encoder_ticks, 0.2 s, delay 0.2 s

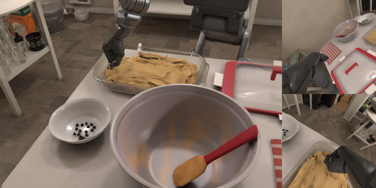R joints 109 26 -99 77 -106 93 -46, 638 -169 49, 16 29 -95, 20 -95 -25, 0, tips 33 66 103, 20 42 63, 5 42 66, -10 38 60, -22 37 55. L joints 142 71 -87 97 93 -98 26, 459 400 320, 0 0 -100, -100 0 0, 96, tips 15 12 123, 21 -106 124, 4 -106 125, -13 -107 122, -28 -104 102. Torso joints 173. Base. Camera 1279 260 558, -68 -38 -64, -44 90 -6
3284,2344,924,2926,848,3107,1523,0,33,66,103,20,42,63,5,42,66,-10,38,60,-22,37,55,3666,2856,1060,3146,3101,938,2341,96,15,12,123,21,-106,124,4,-106,125,-13,-107,122,-28,-104,102,173,0,0,2048

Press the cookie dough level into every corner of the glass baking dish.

3251,2408,891,3043,821,3073,1594,0,34,66,102,21,42,63,5,41,64,-9,38,59,-22,37,55,3662,2856,1057,3145,3099,942,2340,96,15,12,123,21,-106,124,4,-106,125,-13,-107,122,-28,-104,102,174,0,0,2049
